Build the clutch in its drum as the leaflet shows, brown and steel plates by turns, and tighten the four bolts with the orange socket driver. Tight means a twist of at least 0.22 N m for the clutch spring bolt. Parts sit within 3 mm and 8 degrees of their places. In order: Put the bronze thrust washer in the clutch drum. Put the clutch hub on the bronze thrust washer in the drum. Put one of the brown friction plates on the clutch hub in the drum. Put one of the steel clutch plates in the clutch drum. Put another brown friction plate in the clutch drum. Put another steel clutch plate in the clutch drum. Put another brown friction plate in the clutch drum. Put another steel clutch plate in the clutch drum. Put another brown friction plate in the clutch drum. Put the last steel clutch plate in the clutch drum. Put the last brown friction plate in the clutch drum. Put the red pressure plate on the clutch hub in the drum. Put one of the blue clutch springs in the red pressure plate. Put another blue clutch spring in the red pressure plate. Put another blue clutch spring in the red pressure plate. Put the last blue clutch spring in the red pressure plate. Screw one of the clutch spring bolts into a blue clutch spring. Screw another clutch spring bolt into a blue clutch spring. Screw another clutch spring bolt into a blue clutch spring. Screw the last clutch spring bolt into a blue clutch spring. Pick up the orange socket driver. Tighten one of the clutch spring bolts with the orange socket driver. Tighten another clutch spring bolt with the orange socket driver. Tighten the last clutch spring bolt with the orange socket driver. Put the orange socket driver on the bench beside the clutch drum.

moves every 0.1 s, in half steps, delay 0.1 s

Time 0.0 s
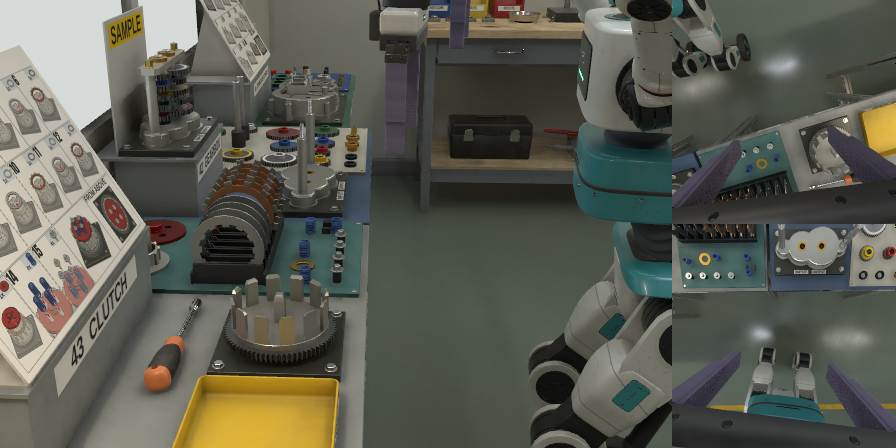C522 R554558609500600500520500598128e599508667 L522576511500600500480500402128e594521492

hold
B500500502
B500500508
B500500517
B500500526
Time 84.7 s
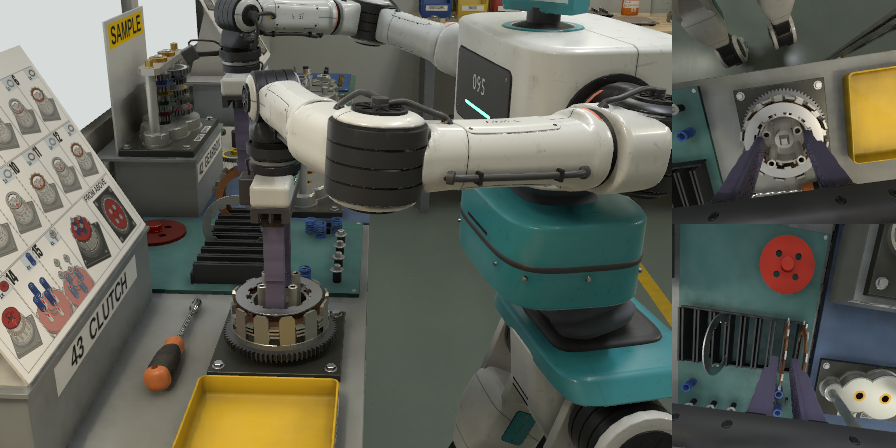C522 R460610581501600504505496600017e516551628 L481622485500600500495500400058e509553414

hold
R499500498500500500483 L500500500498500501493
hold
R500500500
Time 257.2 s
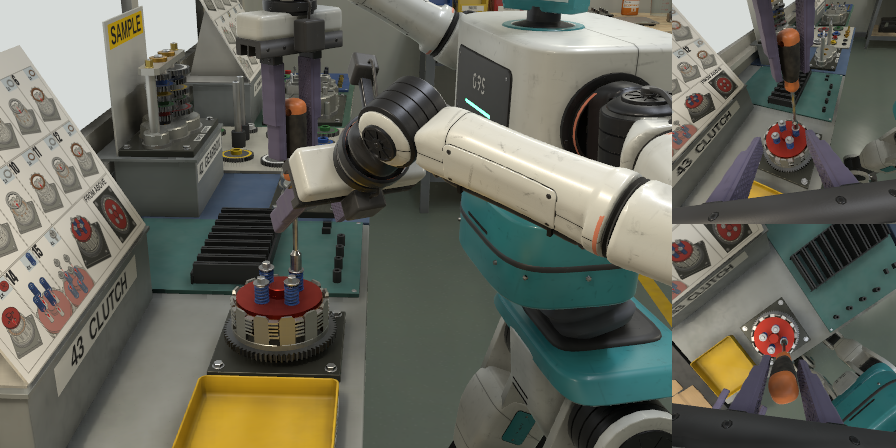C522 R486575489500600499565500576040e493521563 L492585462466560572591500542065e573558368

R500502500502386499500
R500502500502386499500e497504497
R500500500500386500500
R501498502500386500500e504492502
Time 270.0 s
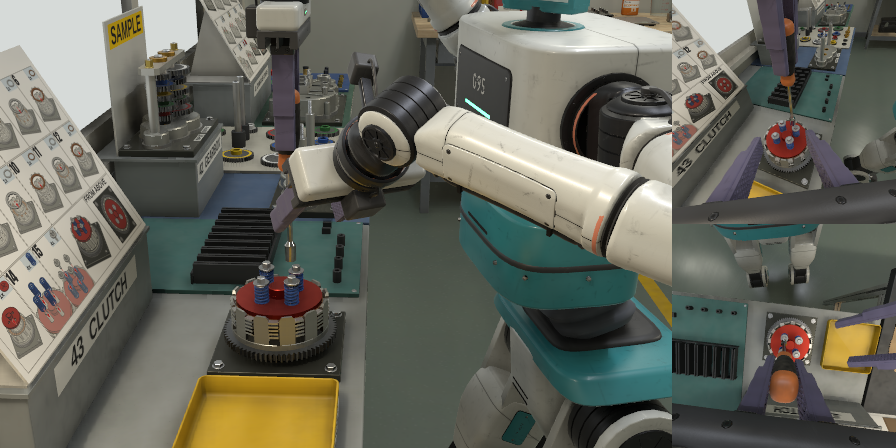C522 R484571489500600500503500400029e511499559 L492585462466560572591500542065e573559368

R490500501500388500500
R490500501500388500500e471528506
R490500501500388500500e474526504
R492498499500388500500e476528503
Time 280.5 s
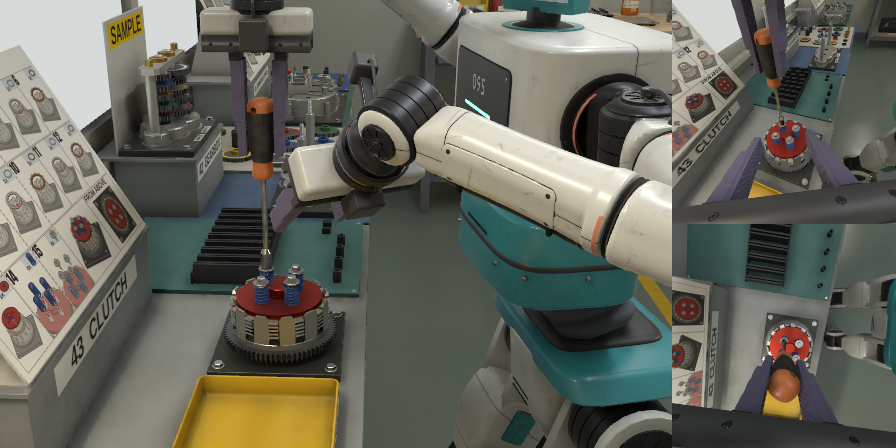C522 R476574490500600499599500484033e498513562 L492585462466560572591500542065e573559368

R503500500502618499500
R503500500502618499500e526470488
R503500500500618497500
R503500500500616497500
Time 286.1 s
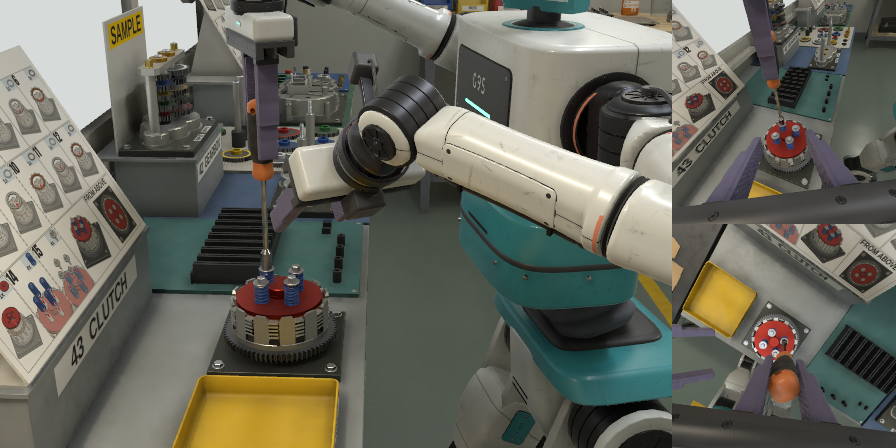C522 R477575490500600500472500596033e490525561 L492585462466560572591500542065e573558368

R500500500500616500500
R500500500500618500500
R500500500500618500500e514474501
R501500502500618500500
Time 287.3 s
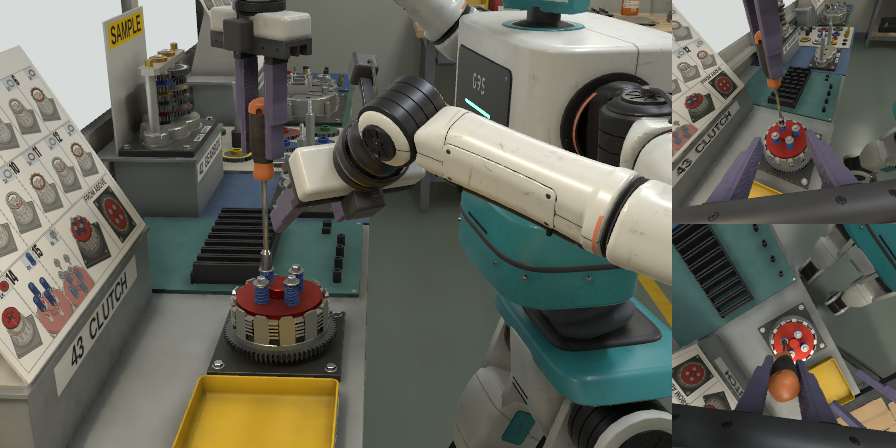C522 R476575490499600500567500426033e501508561 L492585462466560572591500542065e573558368

R503500500500618500500e529470485
R503500500500616500500
R502500499500616500500
R502500499500618497500e531474478
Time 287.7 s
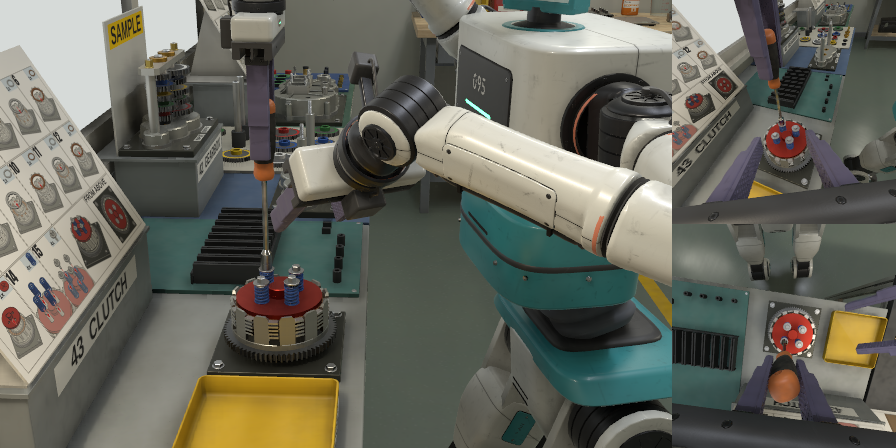C522 R477575490499600500484500401033e507502559 L492585462466560572591500542065e573559368

R502500499499618498500
R502500499500616500500
R502500499500610500500e512492490
R500500500500588500500e494504502
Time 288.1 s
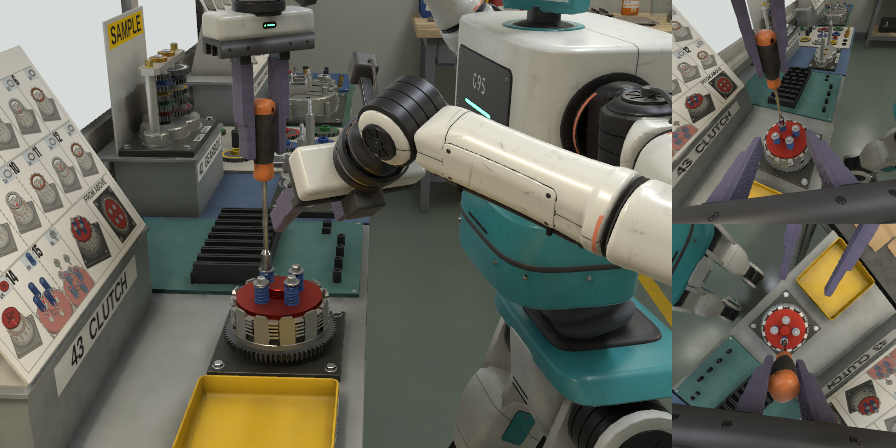C522 R477575490500600500413500450033e514497554 L492585462466560572591500542065e573558368

R500500500499562498500
R498500501499540498500
R500500500500522500510
R500500500500510500507
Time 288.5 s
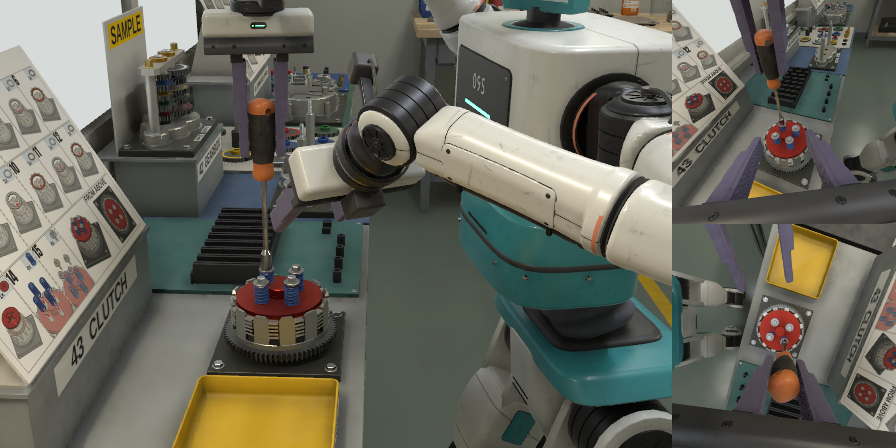C522 R477575490500600500400500491033e515497554 L492585462466560572591500542065e573559368

R500500500500502500500
hold
hold
hold
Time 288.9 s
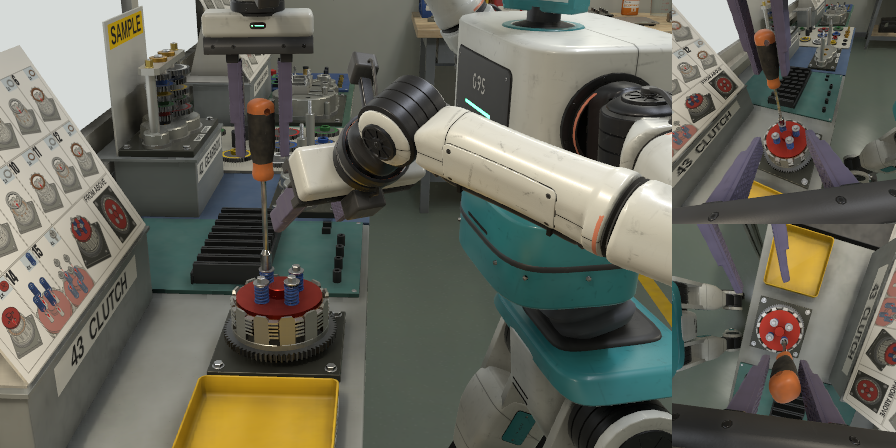C522 R477575490500600500400500493040e515497553 L492585462466560572591500542065e573559368

R500500500500486500500
R500500500500442500500
R500500500500402500500
R500500500500388500500
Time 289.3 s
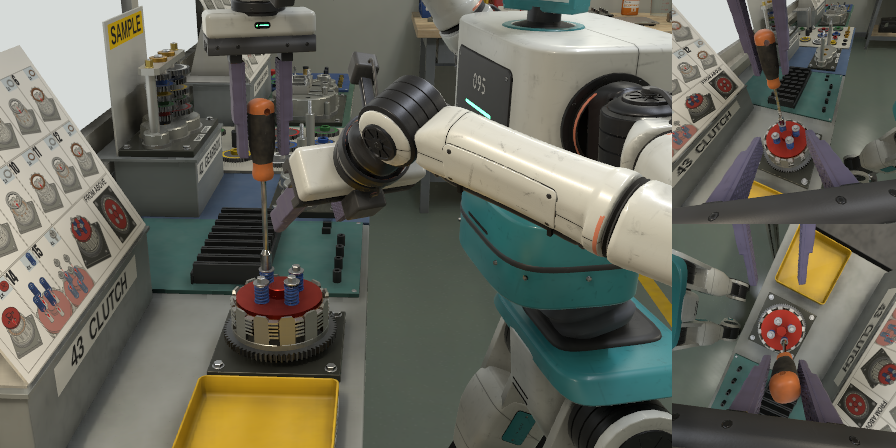C522 R477575490500600500407500464040e513498555 L492585462466560572591500542065e573559368

R500500500500386500500
R500500500500386500500
R500500500500386500500
R500502500500386500500e477524510
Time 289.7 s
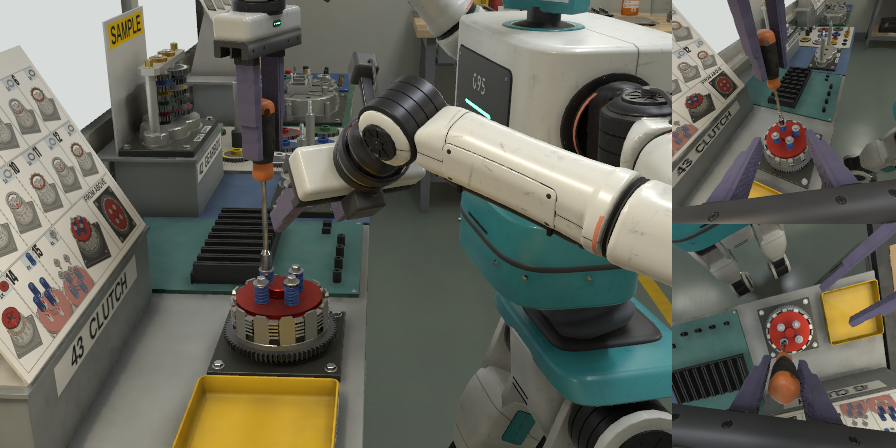C522 R477575490500600500468500405040e506504559 L492585462466560572591500542065e573559368

R500502500500386500500
R500500500500386500500
R500500500500386500500
R500500500500388500500
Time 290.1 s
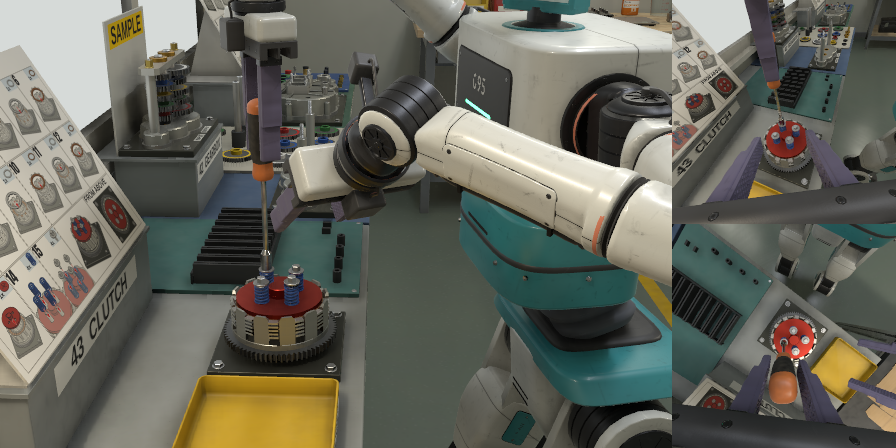C522 R477575490500600500552500415040e500509561 L492585462466560572591500542065e573559368

R500500500500388500500e483522504
R500500500500386500500
R500500500500386500500
R500502500500386500500
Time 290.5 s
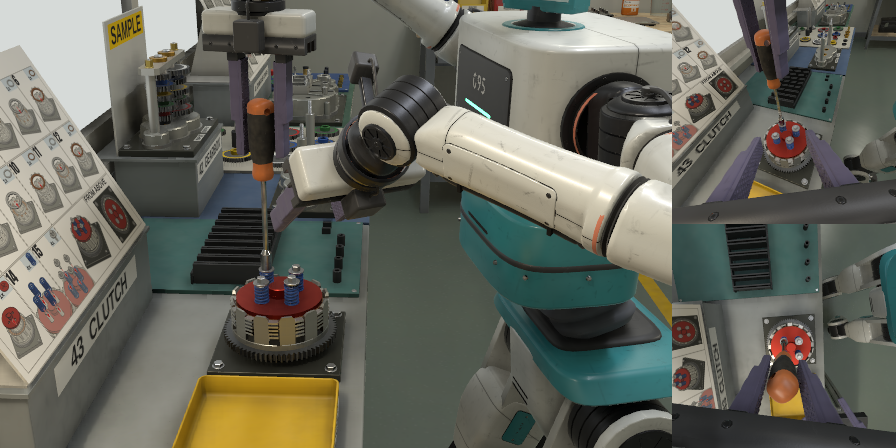C522 R477575490500600500599500484040e496515562 L492585462466560572591500542065e573558368

R500500500500386500500e487522498
R500500500500386500500
R500500500500386500500
R500500500502386499500
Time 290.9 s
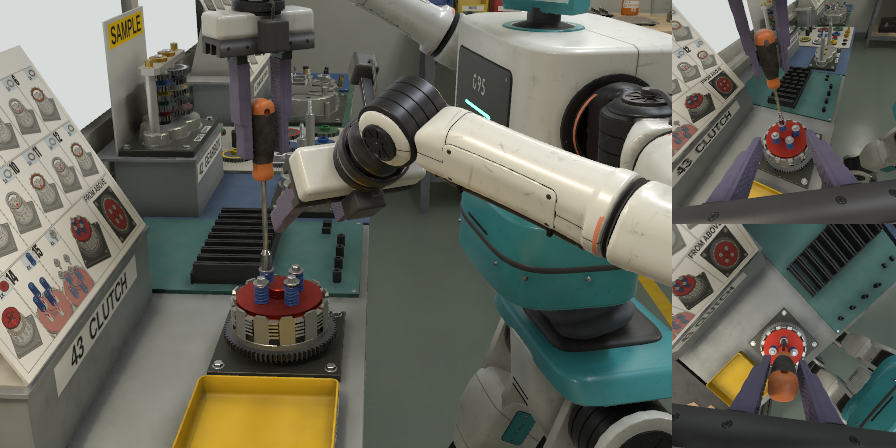C522 R477575490500600499576500566040e493521562 L492585462466560572591500542065e573559368

R500500500502386499500e492516497
R500502500500386500500
R500500500500386500500e496508498
R500500500501386502500e502500499
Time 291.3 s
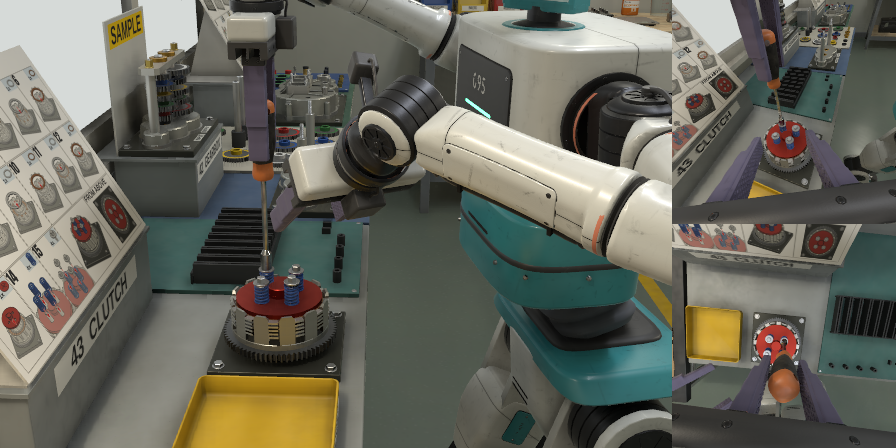C522 R477575490501600500498500600040e490525562 L492585462466560572591500542065e573558368

R502500499501400502500
R502500499500444500500
R500500500500482500500
R498500501
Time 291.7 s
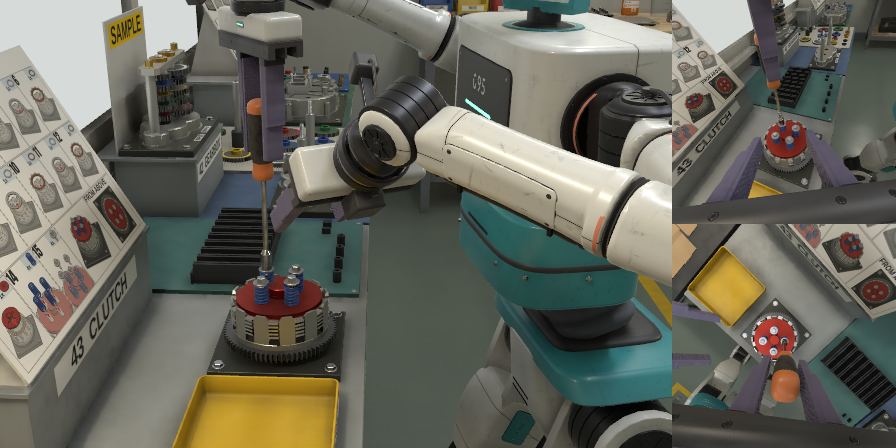C522 R477575490500600500444500583040e490526561 L492585462466560572591500542065e573559368

hold
R500500500500502500460
hold
hold
hold
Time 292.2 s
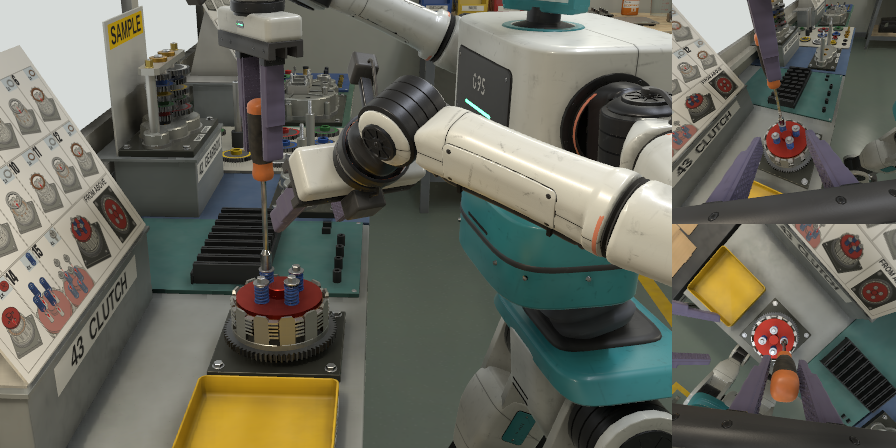C522 R477575490500600500444500583031e490526561 L492585462466560572591500542065e573559368

hold
hold
R500500500500514500500
R500500500500558500500
R500500500500600500500e510478505
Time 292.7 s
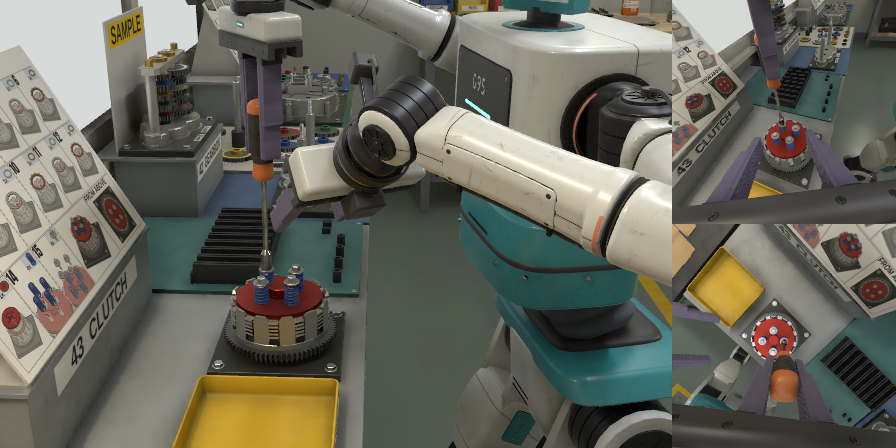C522 R477575490500600500448500585029e490526561 L492585462466560572591500542065e573559368

R500500500500616500500
R500500500500618500500
R500500500500616500500e514476504
R500500500500616500500
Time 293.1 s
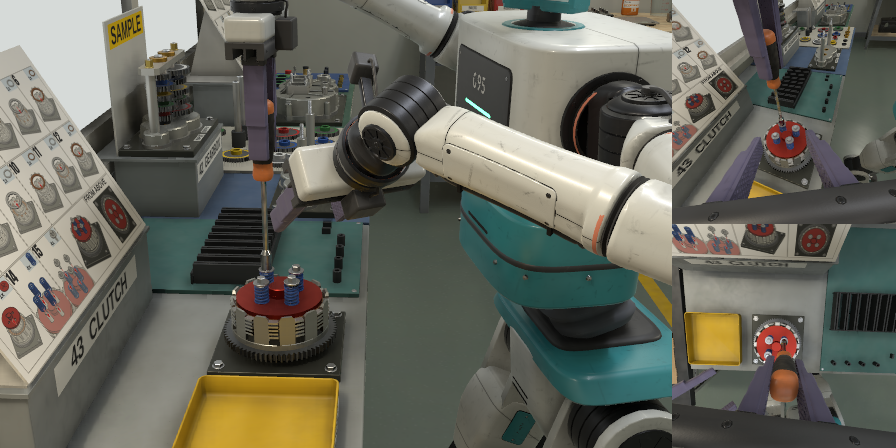C522 R477575490500600500527500596029e492522562 L492585462466560572591500542065e573558368

R500500500500618500500
R500500500500618500500e517472498
R501500502500618500500
R501500502500618500500
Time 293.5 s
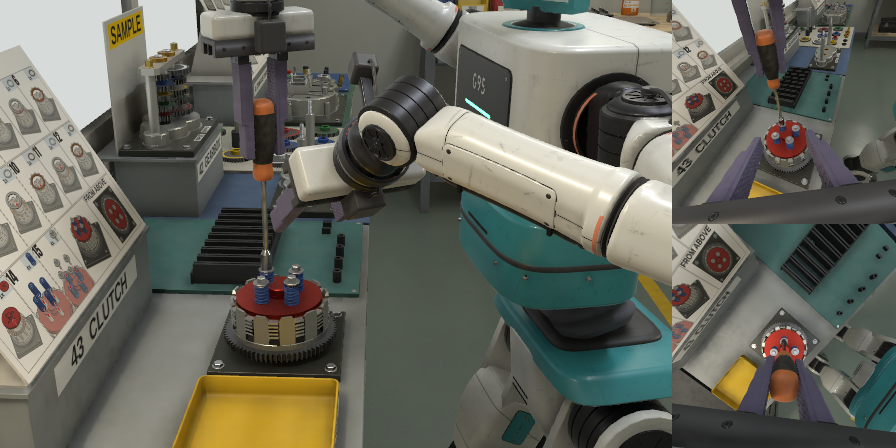C522 R477575490500600499592500539029e495516562 L492585462466560572591500542065e573558368

R500500500502616499500
R500500500502616499500e523472490
R503500500502618499500
R503500500500618500500
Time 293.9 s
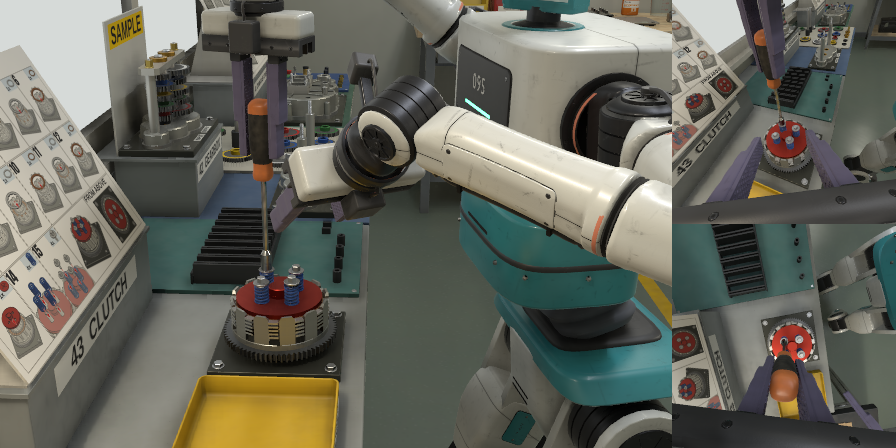C522 R476575490500600499588500453029e500510562 L492585462466560572591500542065e573559368

R503500500502616499500
R500500500500616497500e528470484
R503500500500616497500
R503500500500608500500
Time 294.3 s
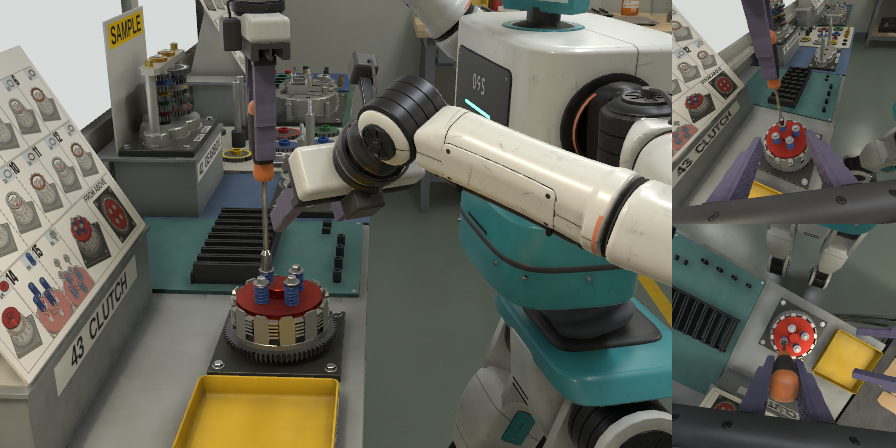C522 R476575490499600500518500402029e505504559 L491585462466560572591500542065e573559368

R503500500500586500500
R502500499500566497500
R502500499500556497500
R502500499500552500500
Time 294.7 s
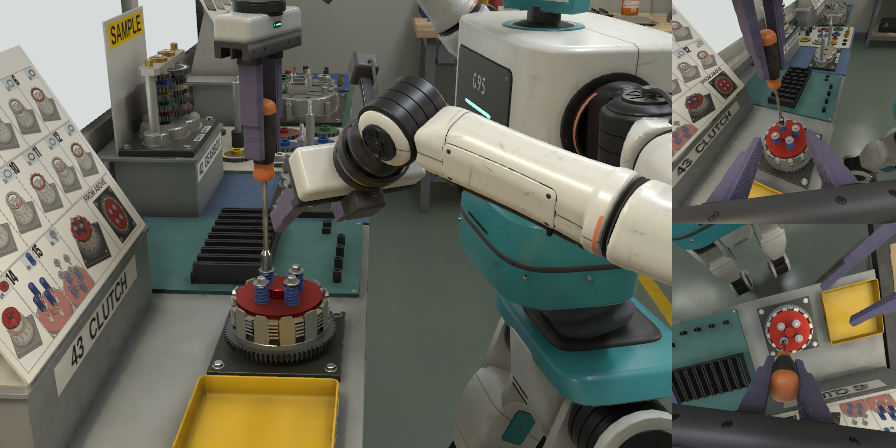C522 R476575490499600500453500412029e510500557 L492585462466560572591500542065e573558368

R503500500500550500500
R500500500499546498500
R500500500499536498500
R502500499500484500500
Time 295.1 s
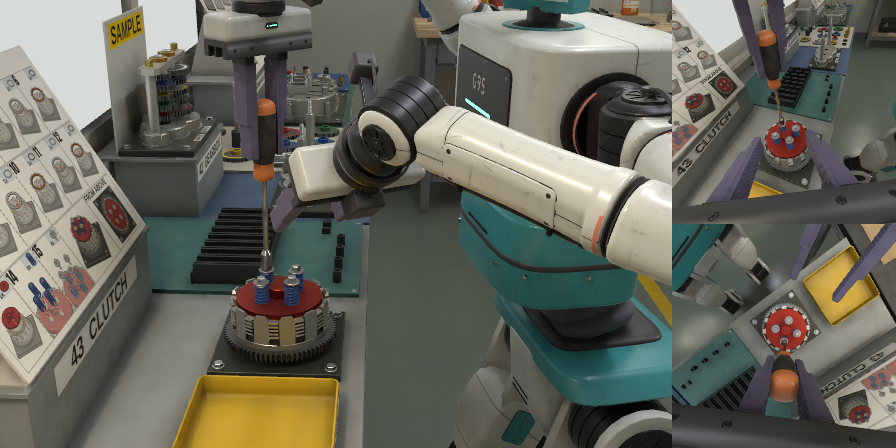C522 R476575490499600500425500434029e513498555 L492585462466560572591500542065e573558368

hold
hold
hold
R500500500
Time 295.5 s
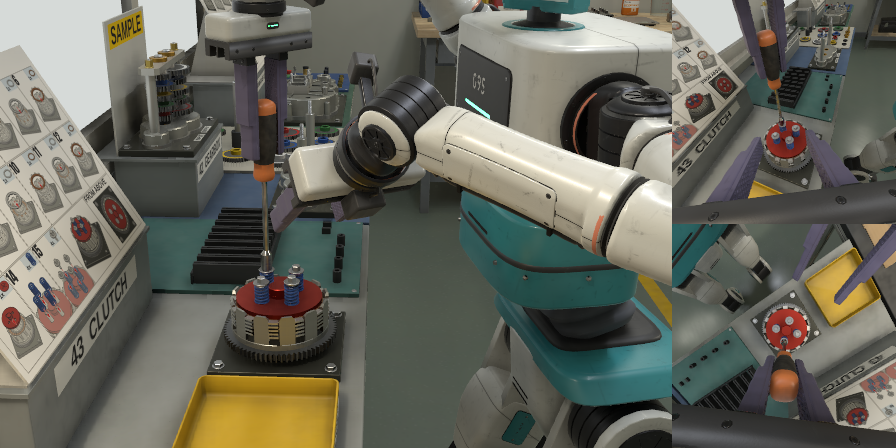C522 R477575490499600500429500429029e513498555 L492585462466560572591500542065e573558368

R498498501
R498494501499500498500
R497490500
R497490500
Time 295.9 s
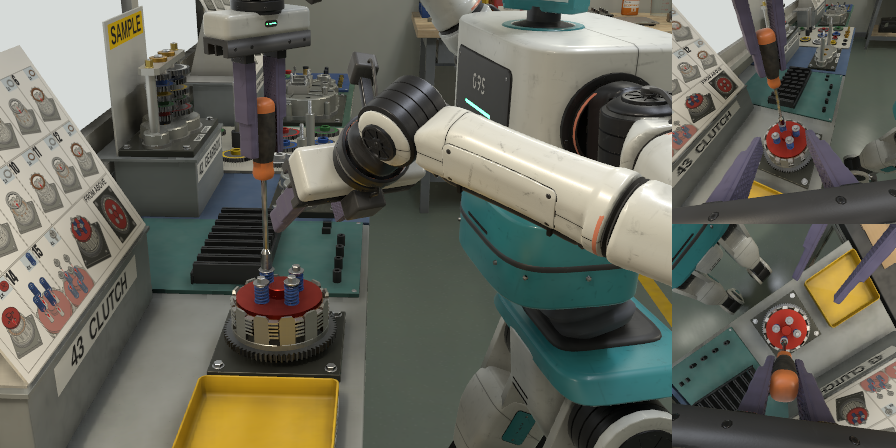C522 R476574490500600500429500429029e512498556 L492585462466560572591500542065e573558368

R500490500
R500490500500500500500
R502490499500480500500
R503494495500444500500
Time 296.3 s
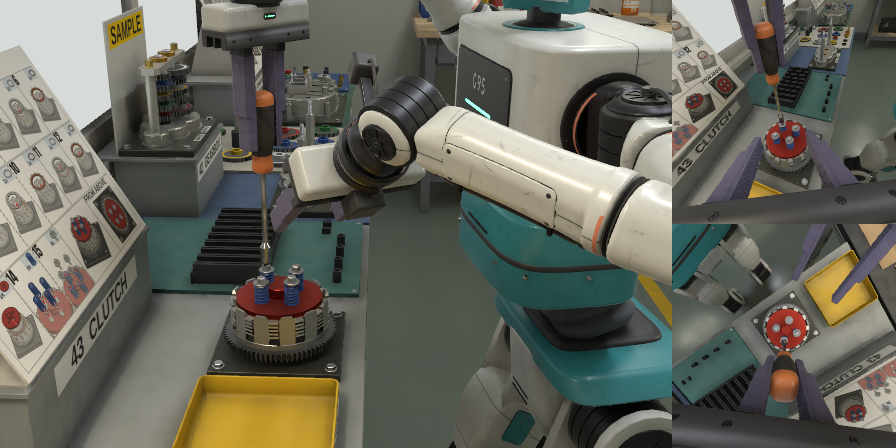C522 R476572490500600500431500428029e512498555 L492585462466560572591500542065e573558368

R506496492500420500500
R506498492500414500500
R506498492500414500500e483516502
R506498492500414500500e484516500
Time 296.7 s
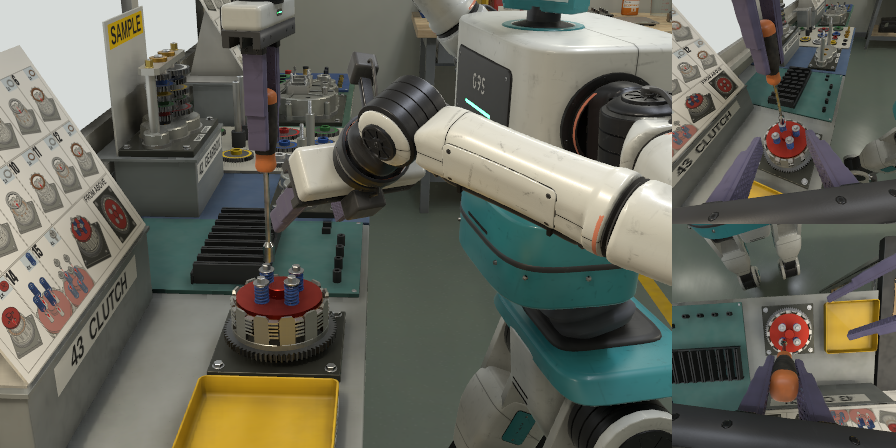C522 R477571488500600500483500401029e508501557 L492585462466560572591500542065e573558368

R508500491500414500500e482518500
R506500489499414498500e482518500
R506500492499412498500
R506498492500412500500
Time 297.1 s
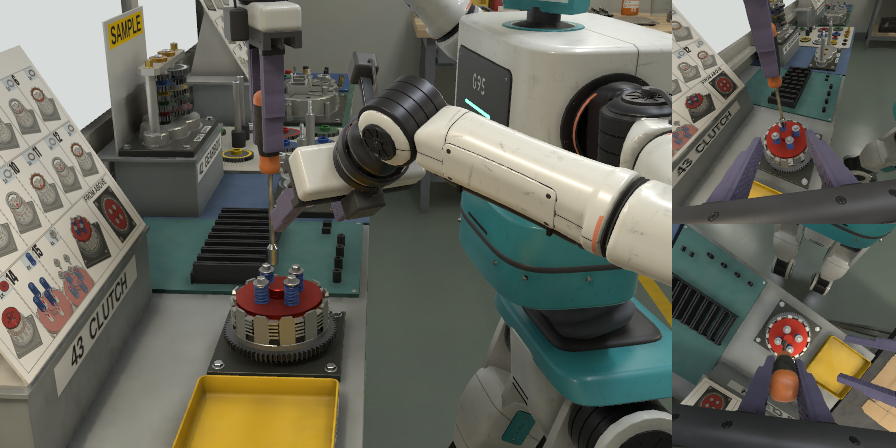C522 R479571486500600500547500412029e505505557 L492585462466560572591500542065e573559368

R508498491500414500500
R508500491500414500500
R508500491500414500500
R508500491500414500500e488514495
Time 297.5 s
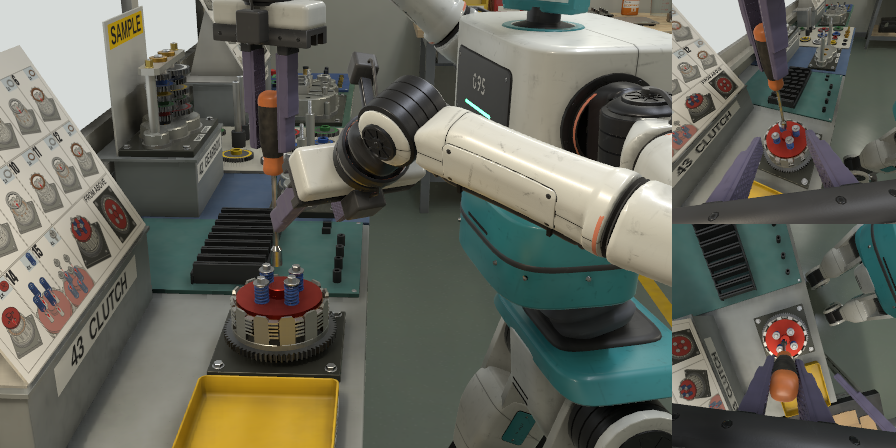C522 R480571484500600500592500460029e501510556 L492585462466560572591500542065e573559368

R508500491500412500500e489514494
R509500492500412500500e489516494
R508500493500414500500e489518494
R508500493502414499500e488518492
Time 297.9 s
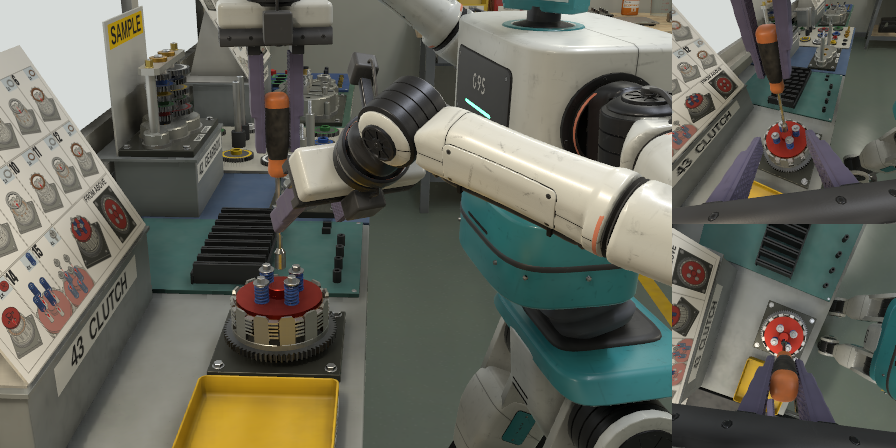C522 R482571482500600500597500526029e498513555 L492585462466560572591500542065e573558368

R508500491500412500500e489518491
R508500491500412500500e491518492
R509500492500412500500e491516492
R508500493500414500500e491516492
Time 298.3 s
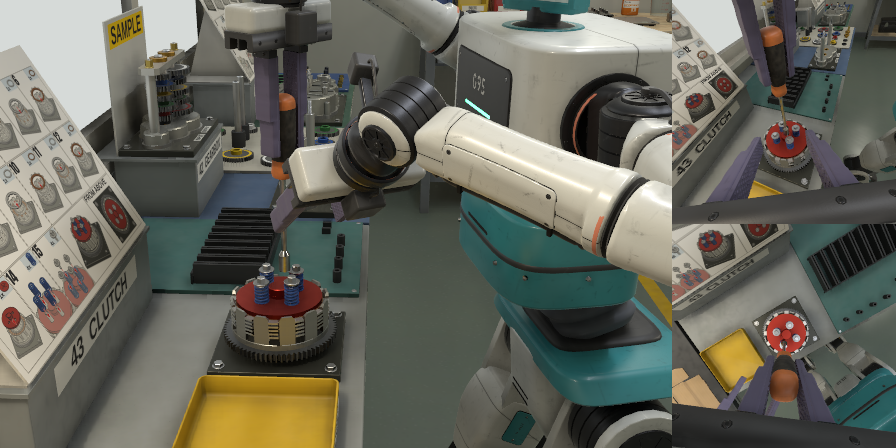C522 R484571480500600500560500580029e496517554 L492585462466560572591500542065e573559368

R508500493500414500500e492516491
R508502493502412499500e494516490
R506500495500432500500
R503500497500468500500
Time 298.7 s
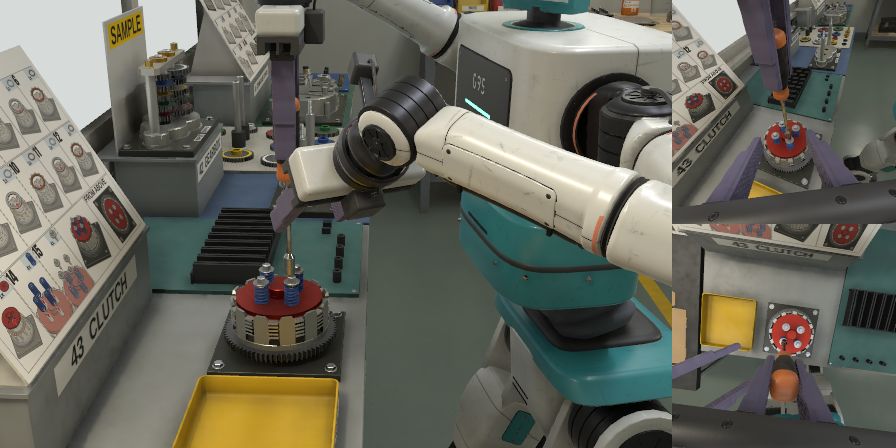C522 R485572479500600500499500600029e494521552 L492585462466560572591500542065e573558368

hold
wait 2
R500502500
R500506500
R500510500
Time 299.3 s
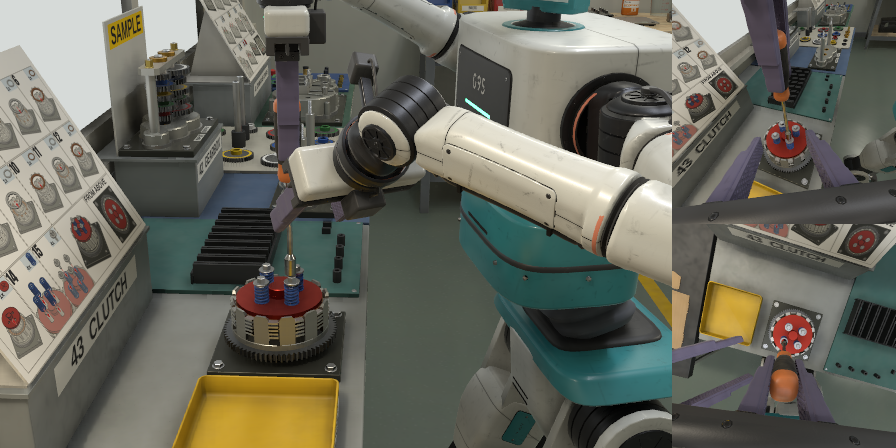C522 R486572479500600500491500600029e493522552 L492585462466560572591500542065e573558368

R500510500
R499510498500502500500
R499504498500506500500
R500500500500528503500
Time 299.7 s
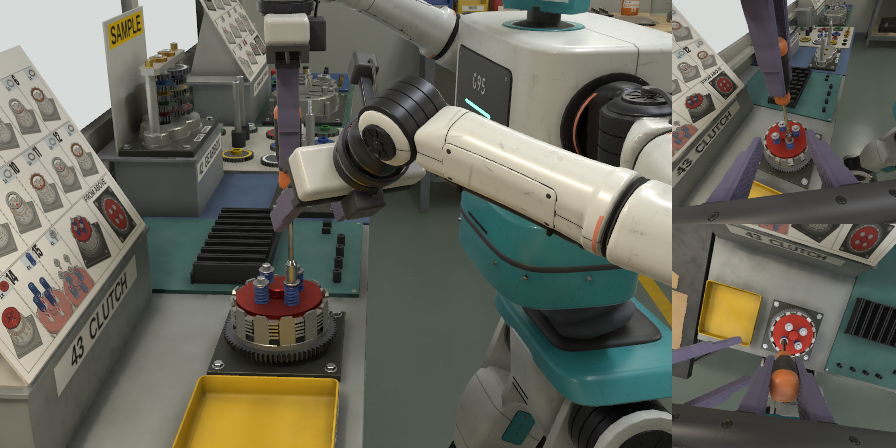C522 R486574479500600500492500600029e493523552 L492585462466560572591500542065e573558368

R498500501500570503500
R498500501498600501500
R498500501498610501500
R498500501501598502500e515474502
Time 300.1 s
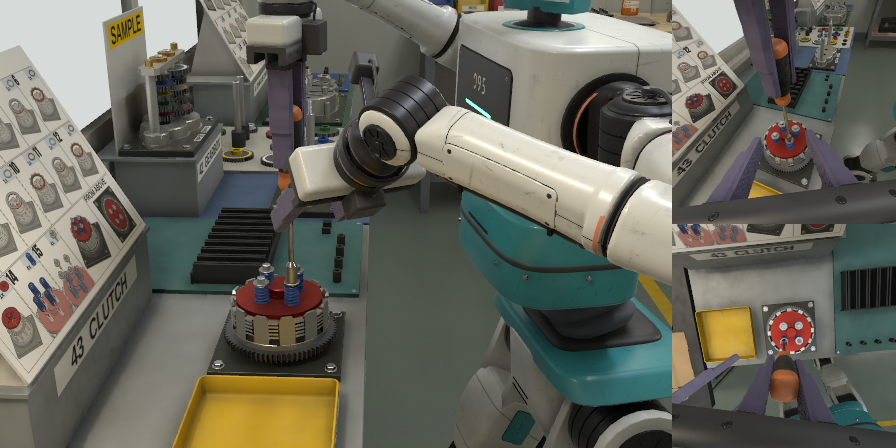C522 R486574479500600500538500593029e494521552 L492585462466560572591500542065e573558368

R498498501501568502500
R498498501501546502500
R498498501501538502500
R500498503501536502500
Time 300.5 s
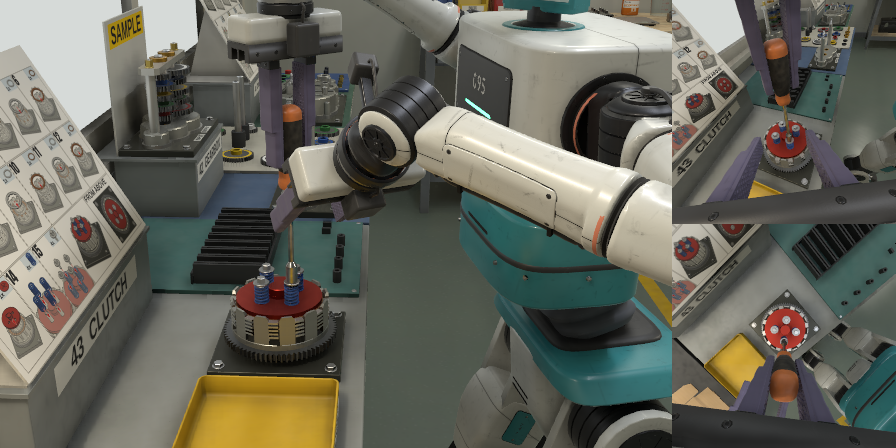C522 R486574479500600499582500558029e496517553 L492585462466560572591500542065e573558368

R500498503501536502500
R500498503501552502500
R500500503503582500500
R500500503503604500500e522472494
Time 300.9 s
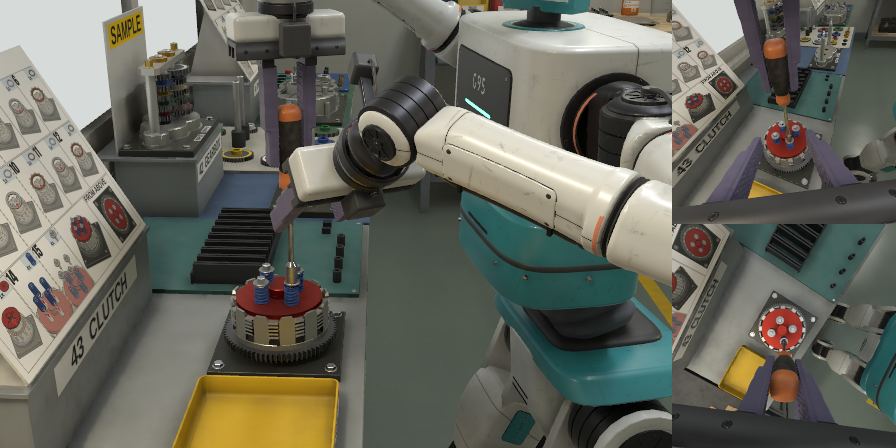C522 R486574479500600499596500528029e497515553 L492585462466560572591500542065e573558368

R501500502503610500500
R501500502503598500500
R501498502503568500500
R501498502503546500500
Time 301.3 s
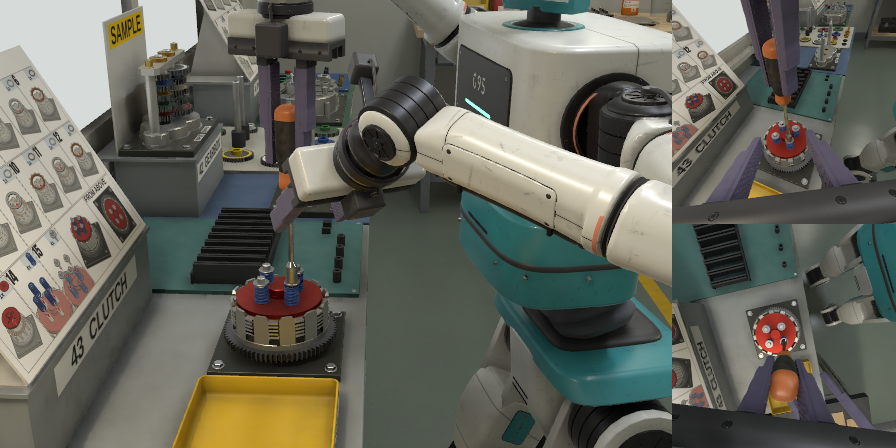C522 R485574479500600499588500453029e501510553 L492585462466560572591500542065e573558368

R503498503503538500500
R503498503502536499500
R501498502502536499500e512488492
R501498502502552499500
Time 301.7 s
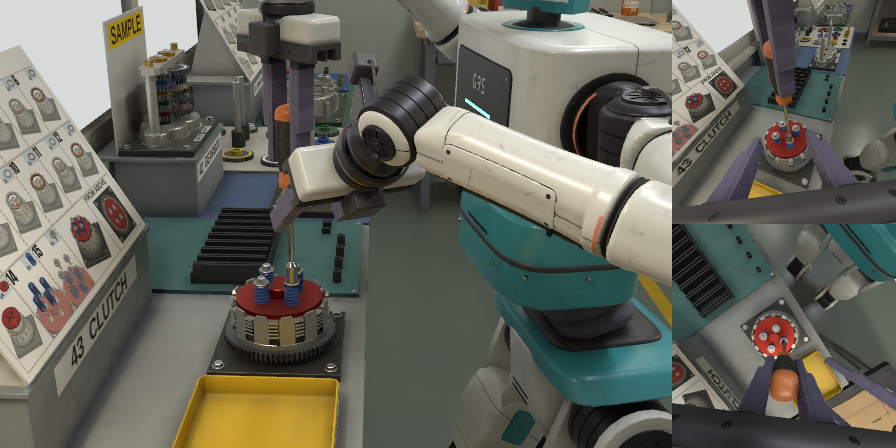C522 R486574479499600499568500427029e503507553 L492585462466560572591500542065e573558368

R503500500502582499500
R503500500502602499500
R503500500502610499500e532474482
R503500500502612499500
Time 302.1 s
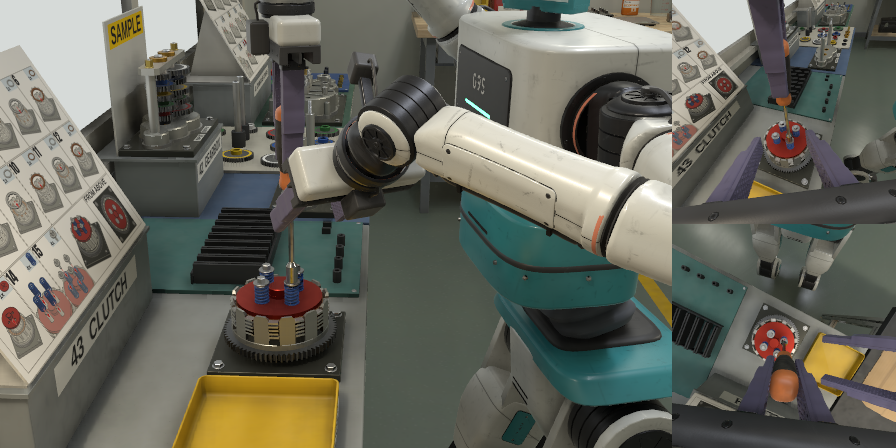C522 R486574479499600499518499402029e507503552 L492585462466560572591500542065e573558368

R503498500502612499500
R503498500500612497500
R502498499500612497500
R503498497499594498500
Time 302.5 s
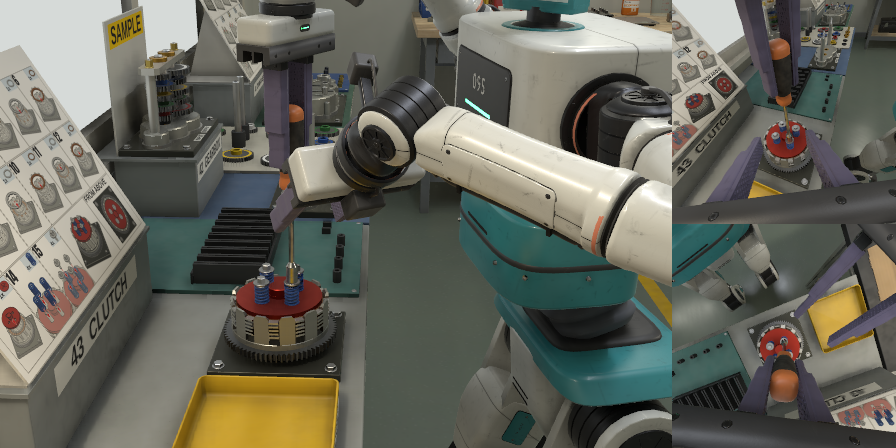C522 R486574479499600500437499422029e515498548 L492585462466560572591500542065e573559368

R503498497500558500500e506496495
R502498499499530498500
R500498500499520498500
R500498500499518498500
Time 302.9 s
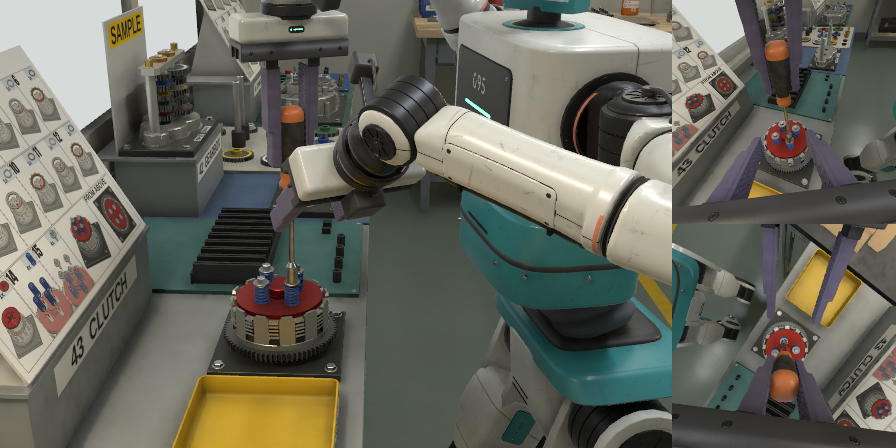C522 R486574479499600500407499462029e518496546 L492585462466560572591500542065e573558368

R502498499499520498500
R502498499499520498500
R502498499499518498500
R502500499499514498511
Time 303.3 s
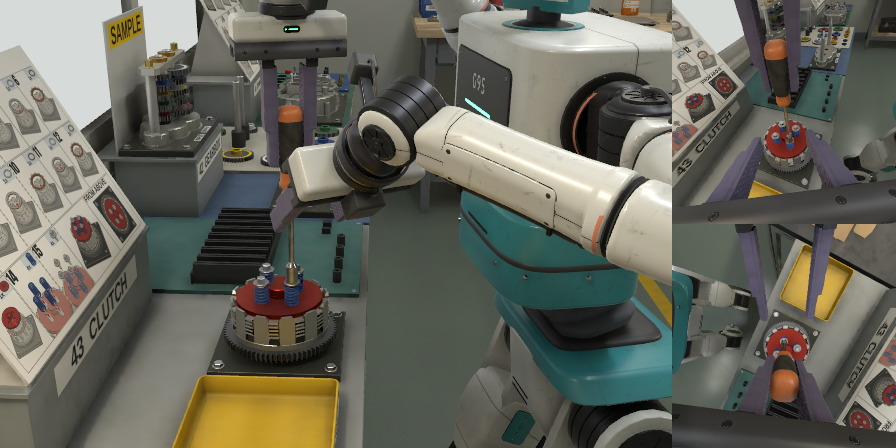C522 R486574479499600500403499476029e519496545 L492585462466560572591500542065e573558368

hold
hold
hold
hold
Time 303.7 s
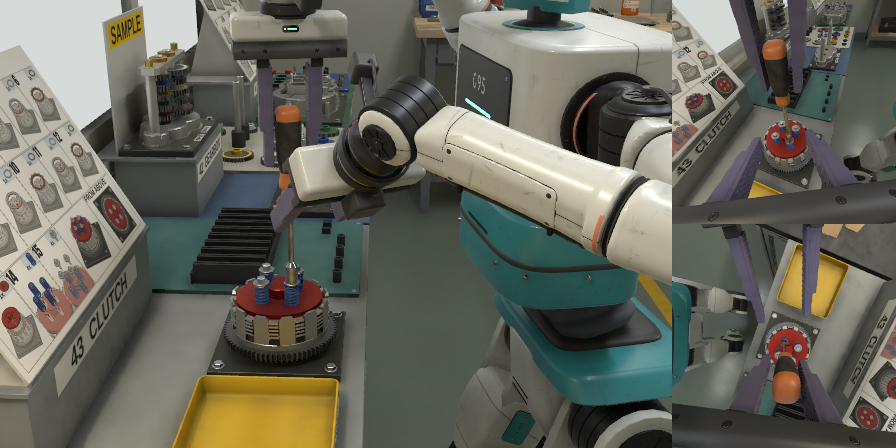C522 R486574479500600500402500482040e520495545 L492585462466560572591500542065e573558368

hold
R498500501500478500500
R498500501500434500500
R498500501500400500500
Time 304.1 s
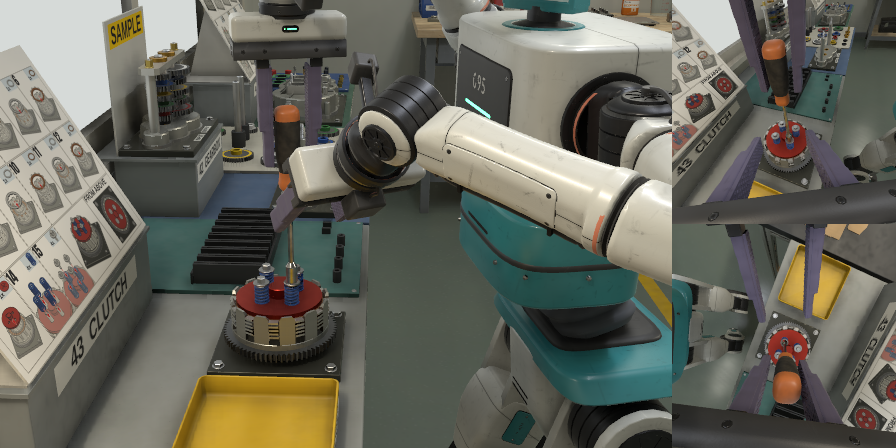C522 R486574479500600500403500476040e519496546 L492585462466560572591500542065e573558368

R498502501500386500500
R500500500500386500500
R500500500500386500500e471522509
R500500500500386500500
